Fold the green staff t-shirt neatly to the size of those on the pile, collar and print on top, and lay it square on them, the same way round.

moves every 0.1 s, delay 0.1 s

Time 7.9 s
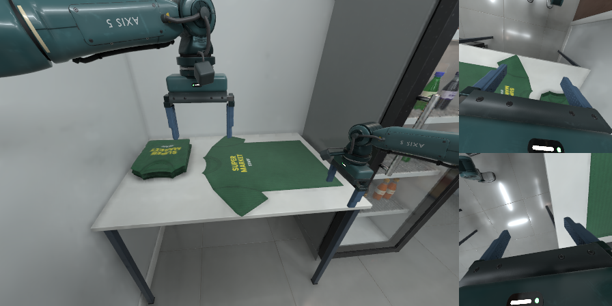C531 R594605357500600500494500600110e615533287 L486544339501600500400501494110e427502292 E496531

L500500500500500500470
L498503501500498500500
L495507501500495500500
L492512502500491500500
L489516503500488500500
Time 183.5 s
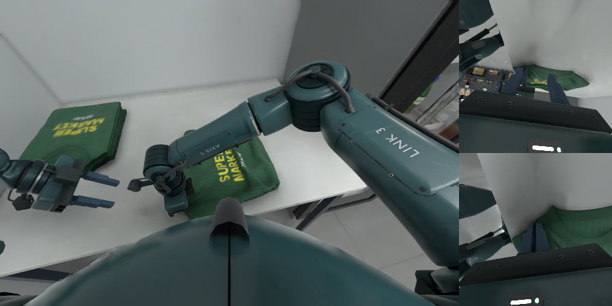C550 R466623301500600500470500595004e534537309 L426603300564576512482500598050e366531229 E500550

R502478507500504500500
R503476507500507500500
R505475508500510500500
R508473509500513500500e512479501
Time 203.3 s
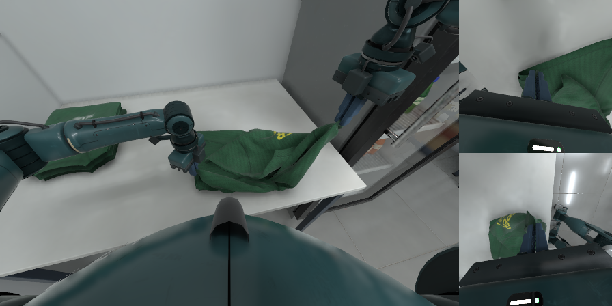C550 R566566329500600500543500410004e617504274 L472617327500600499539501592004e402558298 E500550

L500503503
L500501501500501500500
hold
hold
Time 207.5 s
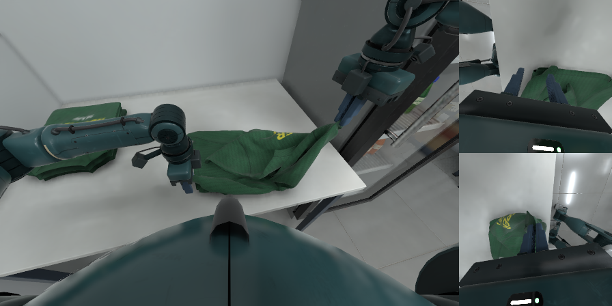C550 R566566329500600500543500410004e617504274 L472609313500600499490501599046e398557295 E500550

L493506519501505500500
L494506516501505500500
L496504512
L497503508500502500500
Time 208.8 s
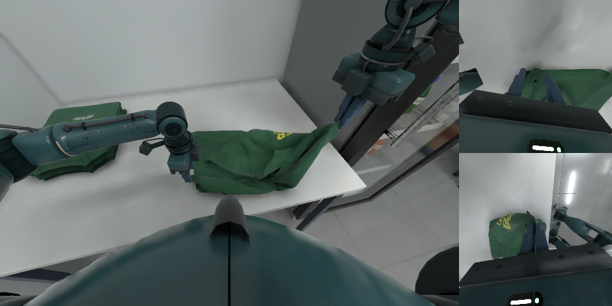C550 R566566329500600500543500410004e617504274 L469616324500600499504501600038e399558296 E500550

L502514501500504500500
L501513500
L501512500
L501512500
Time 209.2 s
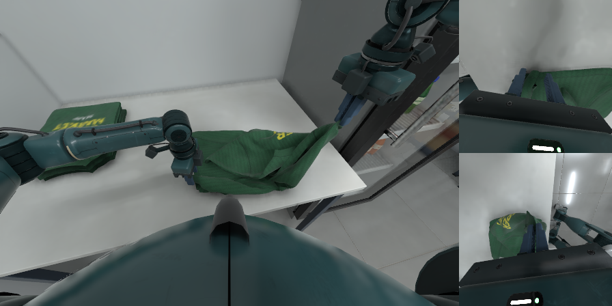C550 R566566329500600500543500410004e617504274 L470622324500600499509501600038e401560296 E500550

hold
L500502500
L500500500
L500500500500500500488
hold
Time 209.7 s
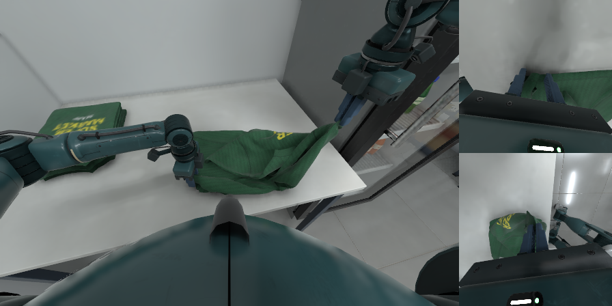C550 R566566329500600500543500410004e617504274 L471624325500600499508501600038e401561296 E500550

hold
hold
L500500500500500500488
hold
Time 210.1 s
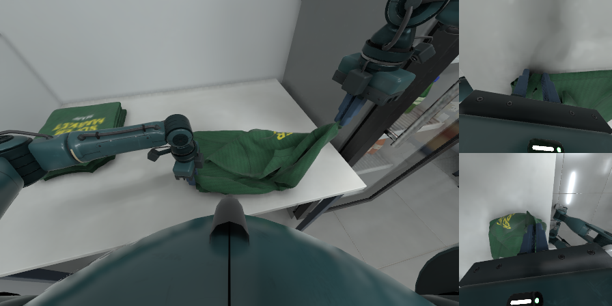C550 R566566329500600500543500410004e617504274 L471624325500600499508501600022e401561296 E500550

hold
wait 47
L500500500500500500493
L500500500500500500493
L500500500500500500494
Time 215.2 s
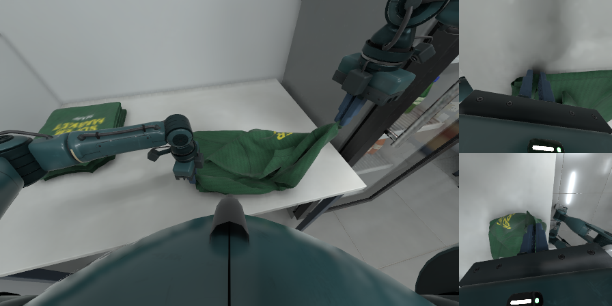C550 R566566329500600500543500410004e617504274 L471624325500600499508501600009e401561296 E500550

L500500500500500500495
hold
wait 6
L500497499500499500500
L499492498500498500500
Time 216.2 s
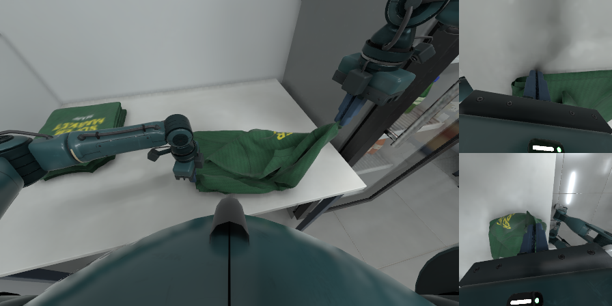C550 R566566329500600500543500410004e617504274 L471624325500600499508501600003e401561296 E500550

L499486497500497500500
L499481496500497500500
L499477495500496500500
L498475494500495500500
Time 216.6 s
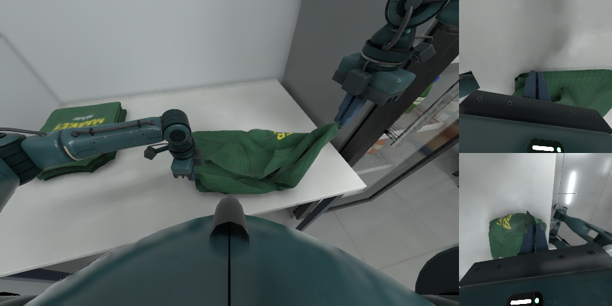C550 R566566329500600500543500410004e617504274 L470619323500600500505500600003e400559296 E500550

L500473492500495500500
L501472492500496500500
L501472492500496500500
L501472491499496500500
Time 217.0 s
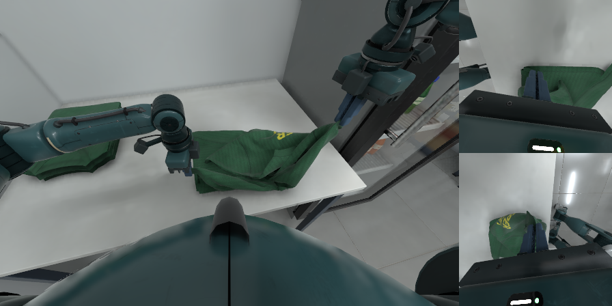C550 R566566329500600500543500410004e617504274 L470607320500600500498500600003e398555296 E500550

L501471490499496500500e499486503
L502471489500496500500e501484504
L503470489500496500500
L503470488499496500500
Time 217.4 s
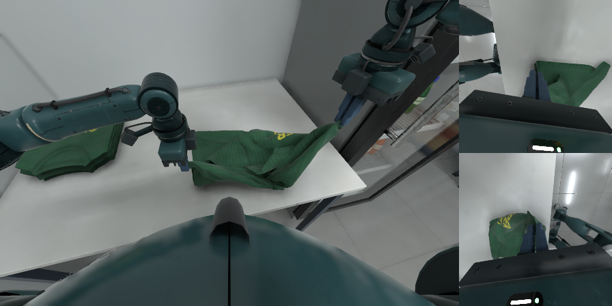C550 R566566329500600500543500410004e617504274 L471595316500600500491500600003e398549297 E500550

L503469487499496500500e501481504
L504470486500496500500e502474504
L504472487500497500500e501476503
Re500500500 L504476488500497500500e502477502
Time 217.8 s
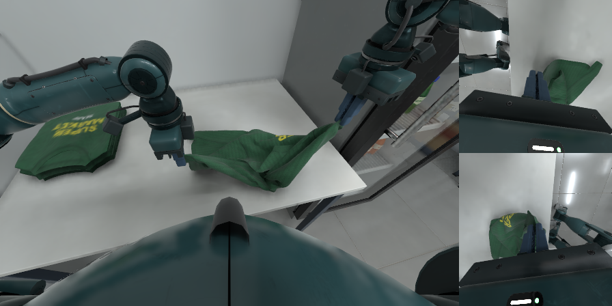C550 R566565329500600500543500410004e617504274 L472581311500600500486500599003e399541299 E500550

L503482491e502480501
L502488494499499500500e501484500
L501493497499499500500
hold
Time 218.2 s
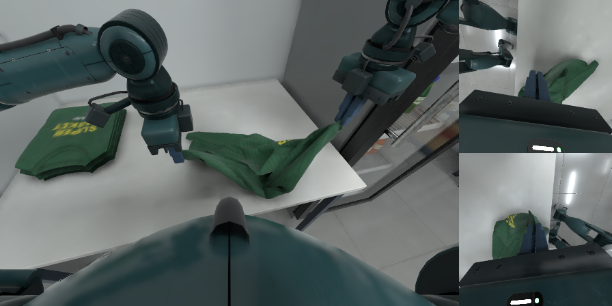C550 R566565329500600500543500410004e617504274 L473573307500600500483500599003e399532300 E500550

hold
hold
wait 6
L500504497
L500508495
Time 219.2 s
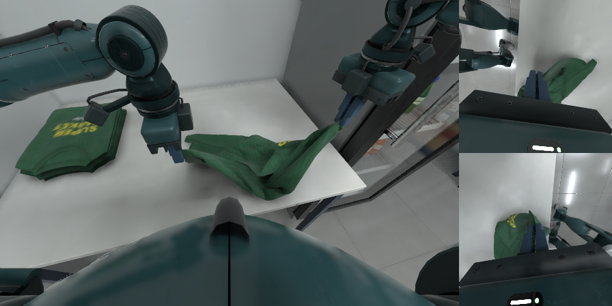C550 R566566329500600500543500410004e617504274 L473573306500600499482501598003e399532300 E500550

L501512492
L501516490
L501520488
L501522488
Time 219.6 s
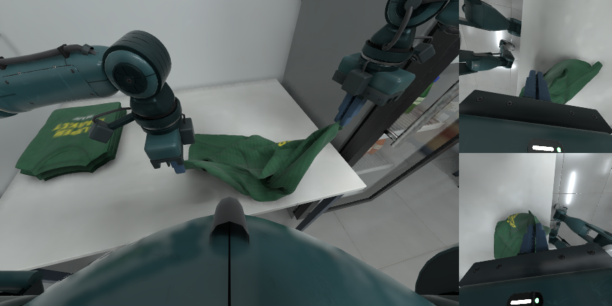C550 R566566329500600500543500410004e617504274 L474579303500600500482500598003e399535300 E500550

L501523488
L501523489
L500522490
L501521490
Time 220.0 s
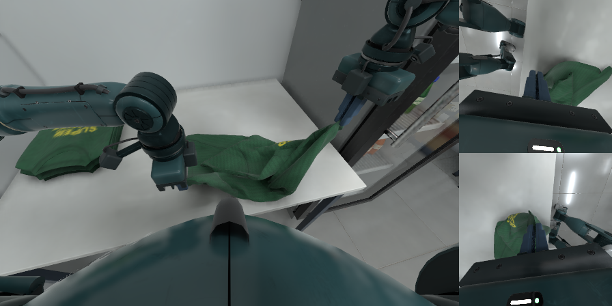C550 R566566329500600500543500410004e617504274 L474589298500600499482501598003e399540299 E500550

L501520491
L501521492
L500520492
L500520492
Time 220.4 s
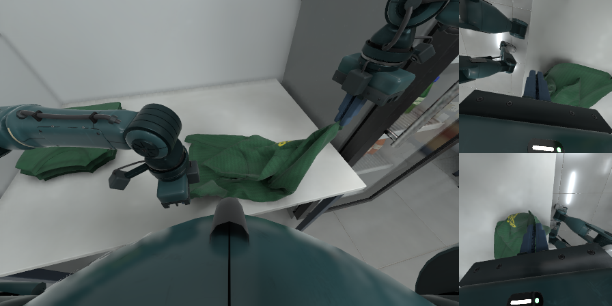C550 R566566329500600500543500410004e617504274 L474598294500600499482501598003e399545299 E500550

L500517494
L501515496
L501511497
L500507498
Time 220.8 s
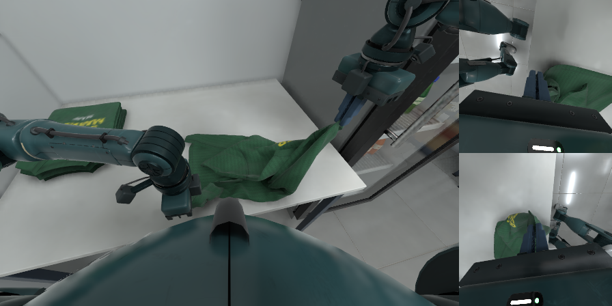C550 R566566329500600500543500410004e617504274 L475605292500600500482500598003e399550298 E500550

L500503499
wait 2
L500500500
hold
L498498502
L496494505
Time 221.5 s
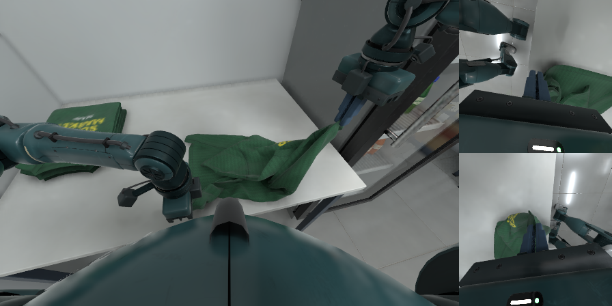C550 R566566329500600500543500410004e617504274 L475606291500600500482500598003e399551298 E500550

L494491509500501500500
L492489511
L491490514500502500500
L491491516e491489495
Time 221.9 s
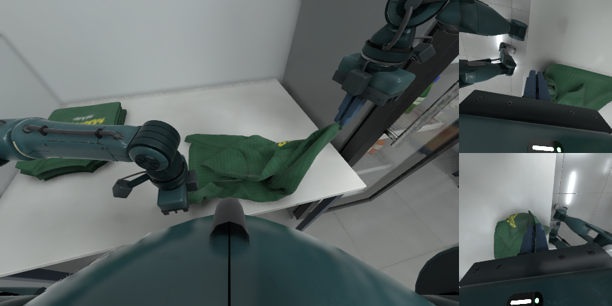C550 R566566329500600500543500410004e617504274 L472603295500600499483501599003e396548296 E500550

L491494518500502500500
L492498519500503500500
L493502520501504500500
L494505520501504500500
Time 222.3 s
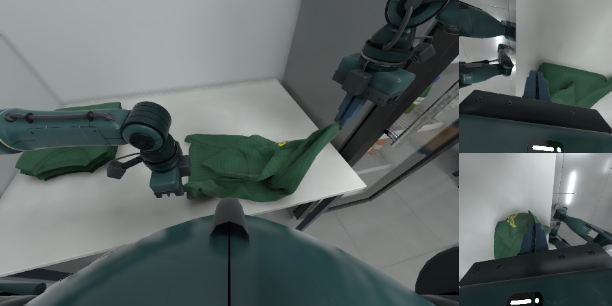C550 R566566329500600500543500410004e617504274 L468600302500600499487501599003e393545294 E500550

L494507521500504500500
L494508521500504500500
L495509520501504500500
L496510518501504500500
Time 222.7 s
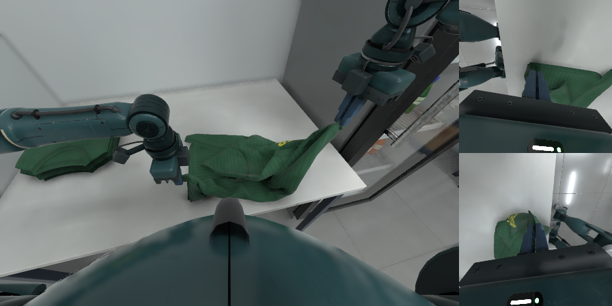C550 R566566329500600500543500410004e617504274 L466603311500600499493501600003e392546293 E500550

L497511516500504500500
L497512515500504500500
L497515514500505500500
L498517513501505500500
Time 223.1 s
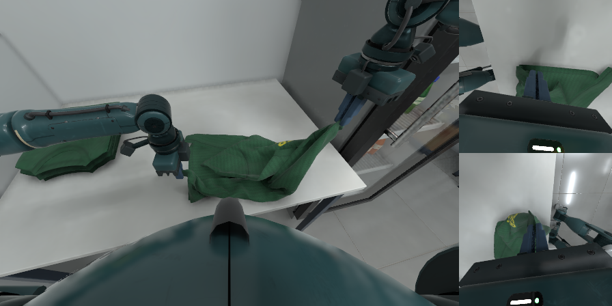C550 R566566329500600500543500410004e617504274 L464608318500600499499501600003e393548294 E500550

L499516512501505500500
L499514509500504500500
L499512506500503500500
L499509504
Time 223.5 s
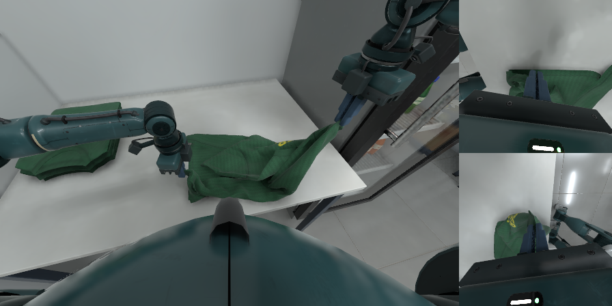C550 R566566329500600500543500410004e617504274 L464615323500600499506501600003e394550294 E500550

L500505502
L500501501500501500500
hold
hold
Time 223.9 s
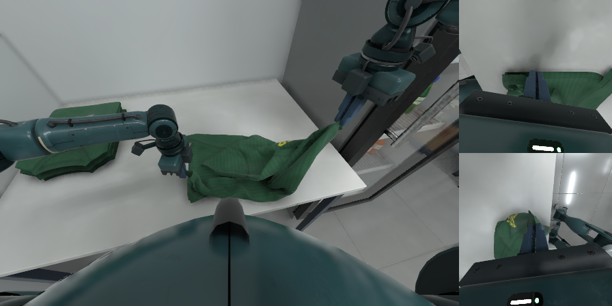C550 R566566329500600500543500410004e617504274 L463617324500600500508500600003e395551294 E500550

L497507501500501500500
L495513502500503500500
L495513501500503500500
L497508501500503500522
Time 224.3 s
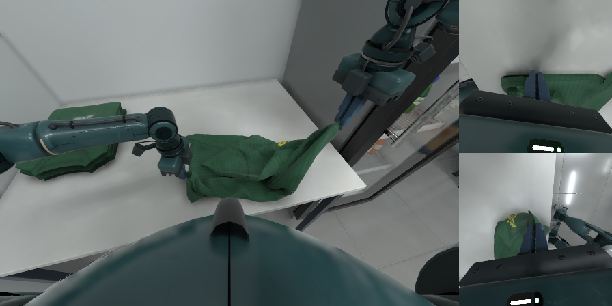C550 R566566329500600500543500410004e617504274 L462620325500600499510501599003e394553294 E500550

hold
L500501500500501500500
L500500500
L499500500500500500515
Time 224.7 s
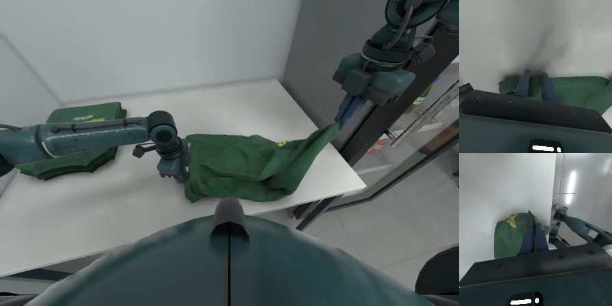C550 R566566329500600500543500410004e617504274 L462622325500600499513501599025e394553293 E500550

L497497499500499500500e497495499
L495492498500497500500
L492487497500497500500
L491484496500497500500
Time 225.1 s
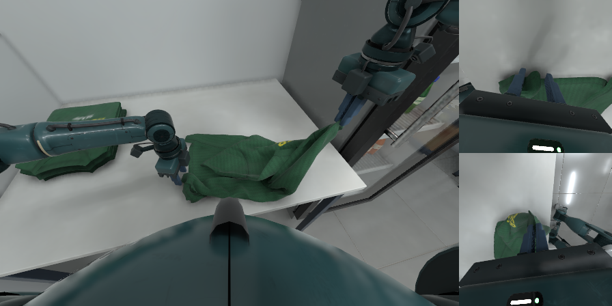C550 R566566329500600500543500410004e617504274 L460621325500600499511501599040e393552293 E500550

L491485495500497500500
L494488494500496500515
L498491493500494500500
L503494491500492500500
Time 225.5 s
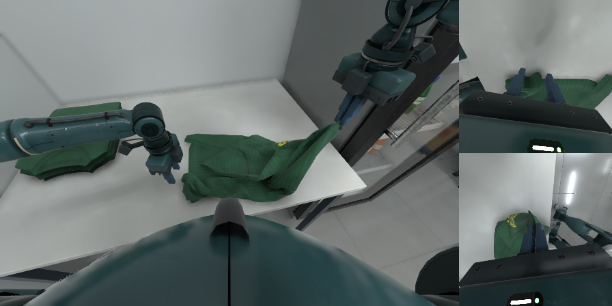C550 R566566329500600500543500410004e617504274 L457614323500600500506500600046e389549290 E500550

L506496487500491500500
L509497484500491500500
L512497480499491500500
L515497478499491500500
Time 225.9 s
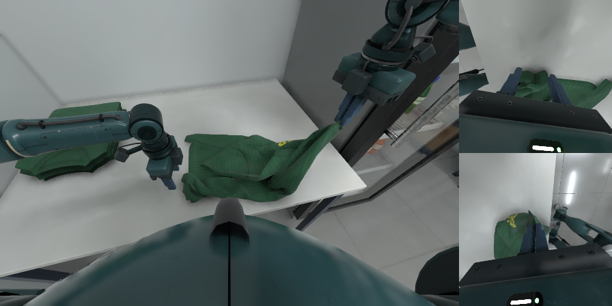C550 R566566329500600500543500410004e617504274 L459612317500600500494500600055e389549290 E500550

L518498476500491500500
L518499476500491500500
L512500484
hold
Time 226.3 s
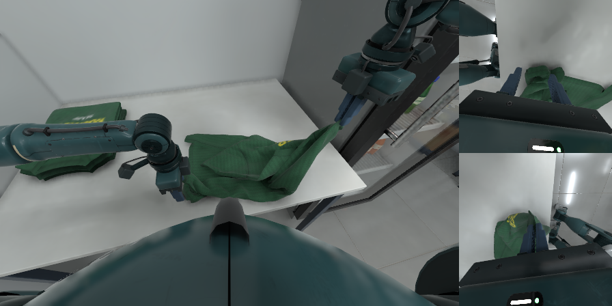C550 R566566329500600500543500410004e617504274 L466611307500600500480500598055e392551292 E500550

R500500500
hold
L501501500500500500493
L504506500
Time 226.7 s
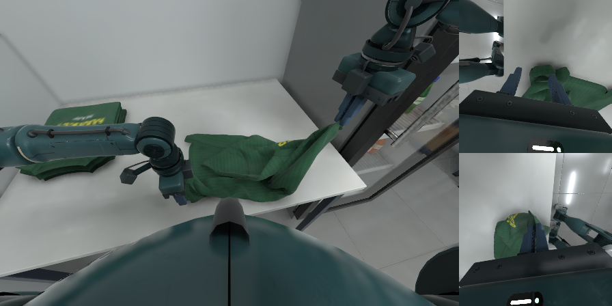C550 R566566329500600500543500410004e617504274 L467611306500600500479500598055e393551293 E500550

L508512501e508503506
L510514501
L508513501
L506513500
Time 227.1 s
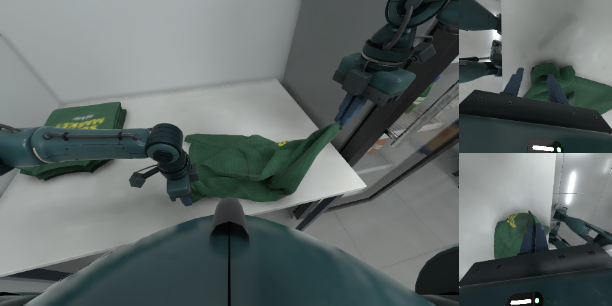C550 R566566329500600500543500410004e617504274 L471616306500600500479500598048e396553295 E500550

L504512500
L503511500
L501510500
L500510500
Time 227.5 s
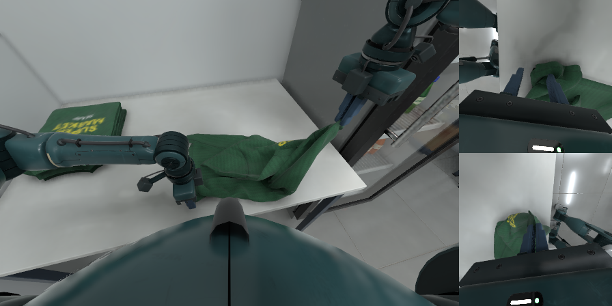C550 R566565329500600500543500410004e617504274 L472621306500600500479500598048e398556296 E500550

L500509500
L501509500
L500508500
hold
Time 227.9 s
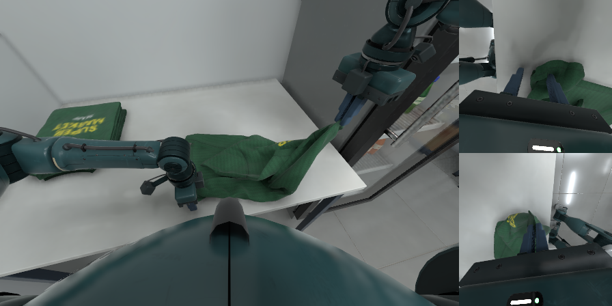C550 R566565329500600500543500410004e617504274 L472625307500600500479500598048e398558295 E500550

hold
L500505500
hold
L500505500499500500492
L499504501
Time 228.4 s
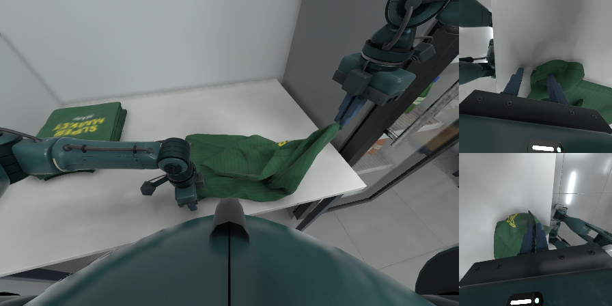C550 R566566329500600500543500410004e617504274 L472625307500600501479499598047e398558295 E500550

L499504503498500500485
L499504502
L499504502498500500489
L499504503
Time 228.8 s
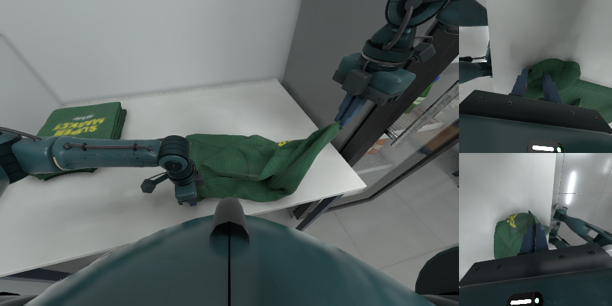C550 R566566329500600500543500410004e617504274 L472625308500600501479499598027e398558295 E500550

L499504502498500500490
L499504503
L499504503499500500493
L499504504500500500493
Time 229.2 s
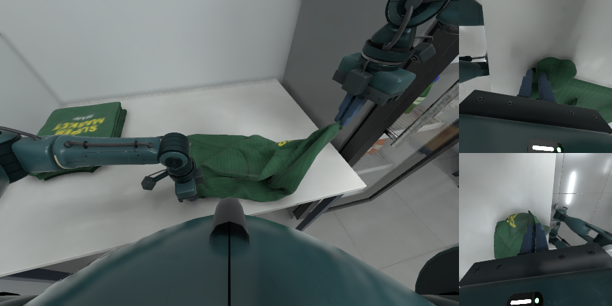C550 R566565329500600500543500410004e617504274 L472625310501600500478500598010e398557296 E500550

L498504504
hold
hold
hold
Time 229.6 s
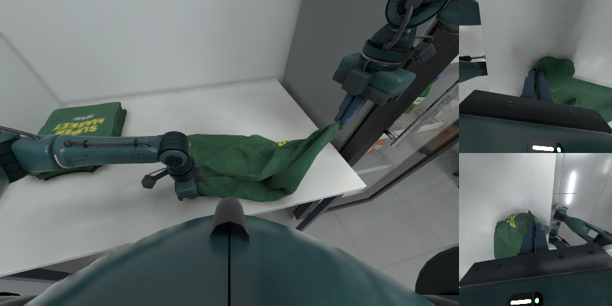C550 R566565329500600500543500410004e617504274 L472625311501600500479500598007e398557296 E500550

R500500501500501500500 L498501501
R500500501501501501500 L496496501500500501500
R500499501502501501500 L494490501501500501500
R500498501502501500500 L493483501503500501495
R500497502502502500500 L491477501503500501500
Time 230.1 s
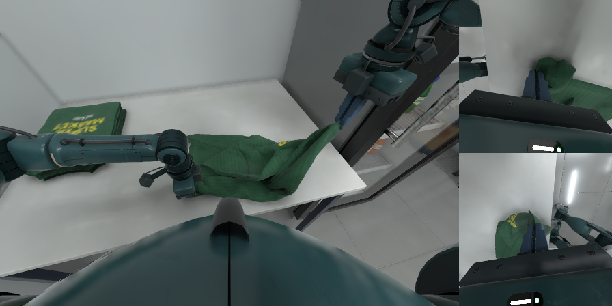C550 R566565329499600501542501409004e618505273 L470622311500600500479500598005e397556295 E500550

R500497504502502501500 L489474501503500501500
R501496504503502501500 L487473501503500501500
R501496505503502501500 L486472502503500501500
R500495505503502501500 L485471502504500501500e487480492
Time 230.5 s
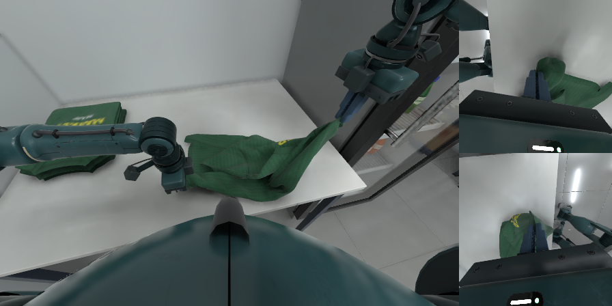C550 R566564330499600505540505408004e618505272 L466612311499600506479494598003e392550293 E500550

R500495507504502501500 L484470503504500501500
R501494509505503501500 L481470504505500501500
R501493511506503502500 L479468506505500501500
R500492514506503502500 L477467508505500502500
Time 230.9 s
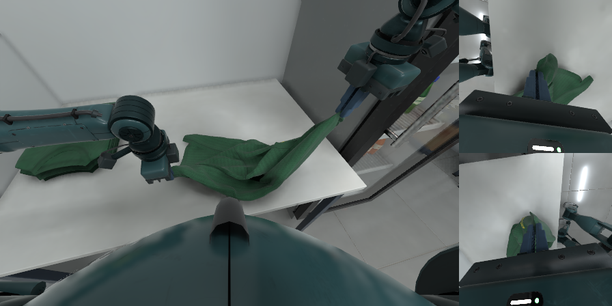C550 R566562333497599511537511408004e618505272 L458599313498599512479488597003e386543288 E500550

R500492516506502502500 L475466509506500502500
R499491517506502502500 L473466510506500501500
R499490518506503501500 L473467511506500501500
R500490518506503501500 L474467511505499502500
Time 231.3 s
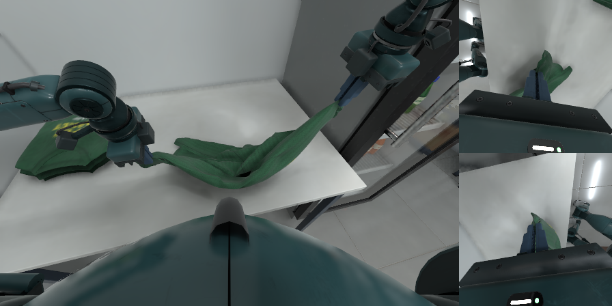C550 R566558340495598519533520408004e618504272 L448584317496598520479479596003e379536280 E500550

R500490519506503502500 L474467511505499502500
R499490517506502502500 L476469511506500502500
R499490516507502502500 L477470510506500501500
R499490516507502502500e497496501 L478471510506500501500
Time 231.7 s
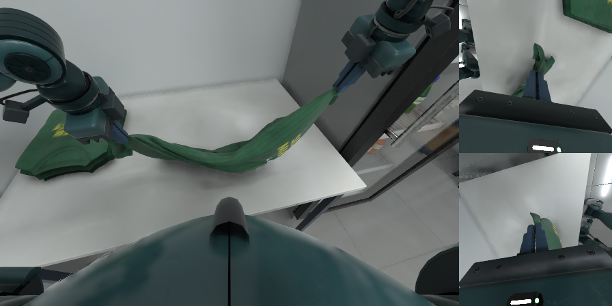C550 R566554348493596528528529408004e617504273 L437570321494596528480472594003e374532272 E500550

R499490516506502502500 L479472510507500502500
R498489516506502502500 L480473510507500502500
R498490516506502502500 L480473510507500502500
R499490515506502502500 L481474510506499502500
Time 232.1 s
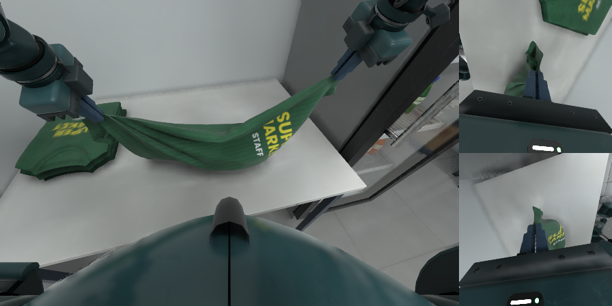C550 R566550355492592537525538411004e616502274 L428558326493593537480462591003e372530266 E500550

R499489515506502503500 L482475510506499502500
R499490514506502502500 L483478509506500501500
R499492512505502502500 L486481507506500501500
R499493509504501501500 L489485506504500501500
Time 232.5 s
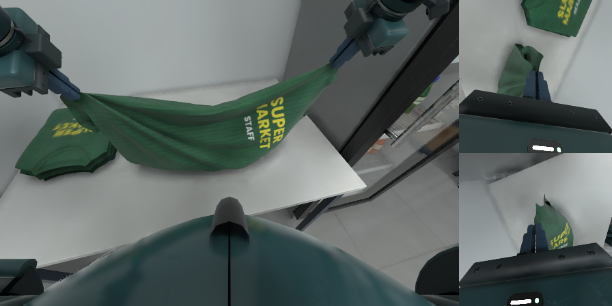C550 R565545361490589545521546414004e615502275 L420547330491589545481454587003e371529263 E500550

R499495507503501501500 L493490504503500501500
L497495502
L499499501
hold
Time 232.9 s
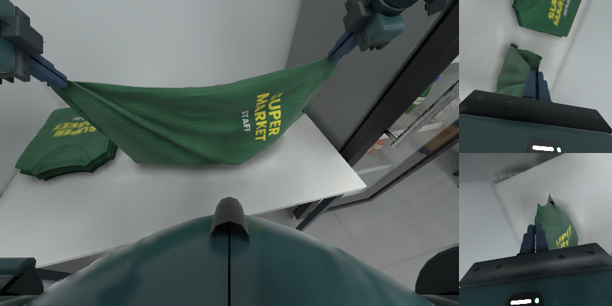C550 R565543364489586549518550415004e614502276 L417543332490587549481450585003e370529261 E500550

L500500500
Le500496498
hold
hold
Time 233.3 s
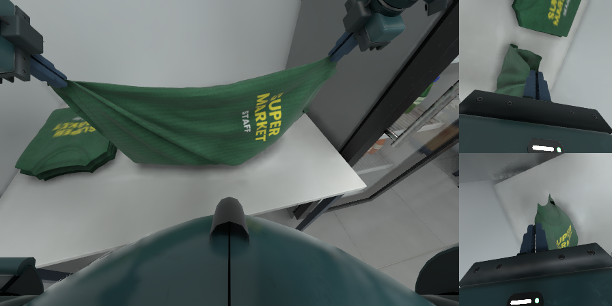C550 R565543364489586549518550416004e614502276 L417543332490587549481450585003e370528261 E500550

hold
hold
hold
hold
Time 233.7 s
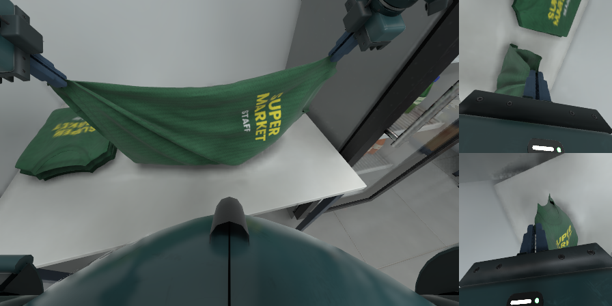C550 R565543364489586549518550415004e614502276 L417543332490587549481450585003e370528261 E500550

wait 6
R500499500
R500496500e499494500 L500496500e500497501
R500490500e499487500 L500490500e500490501
R500482500e499481500 L500483500e500482500
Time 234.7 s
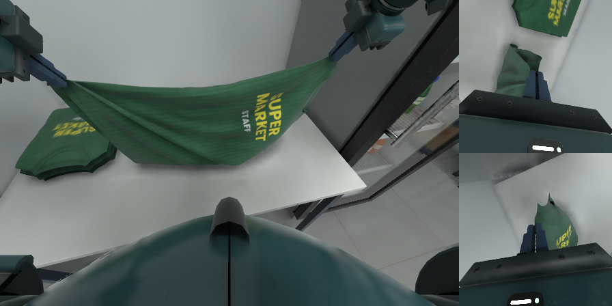C550 R565543364489587549518550415004e614501276 L417543332490587549481450585003e370528261 E500550

R501476500e499479500 L500477500e500478501
R501473500e499478500 L500473500e501477502
R500476500e499479500 L500476499e501479501
R500480500e500480500 L500480500e500481500
